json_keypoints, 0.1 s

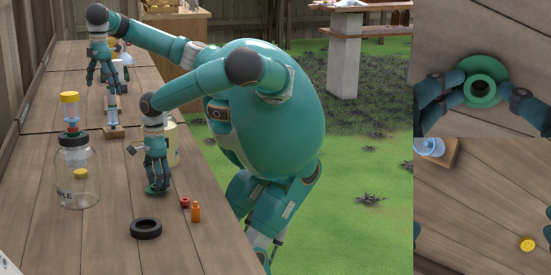R 460 -221 227, 1 0 -100, -26 97 0, 126, tips 0 -75 145, 12 74 146, -12 74 146. L 468 186 26, 1 0 -100, 0 -100 0, 35, tips 0 26 145, 12 -26 146, -12 -26 146. Base. Camera 1061 1484 657, -48 -81 -33, -86 51 -2
{"right": {"points": [459.4, -220.7, 347.0, 479.3, -291.3, 227.2, 441.3, -150.2, 226.9], "thumb": [0.0, -74.6, 145.1], "index": [11.5, 73.8, 146.4], "middle": [-11.5, 73.9, 146.5]}, "left": {"points": [466.9, 186.2, 145.6, 467.7, 158.9, 25.5, 467.7, 213.7, 25.6], "thumb": [0.0, 26.1, 145.3], "index": [11.5, -25.8, 146.2], "middle": [-11.5, -25.8, 146.2]}, "base": [0.0, 0.0, 0.000]}

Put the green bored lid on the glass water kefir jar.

{"right": {"points": [459.5, -220.8, 347.0, 479.3, -291.3, 227.1, 441.3, -150.2, 226.8], "thumb": [0.0, -75.4, 145.0], "index": [11.5, 73.4, 146.3], "middle": [-11.5, 73.4, 146.4]}, "left": {"points": [466.9, 186.2, 145.7, 467.7, 162.4, 25.7, 467.7, 210.0, 25.7], "thumb": [0.0, 22.9, 145.3], "index": [11.5, -21.7, 146.2], "middle": [-11.5, -21.7, 146.2]}, "base": [-0.1, 0.1, 0.000]}
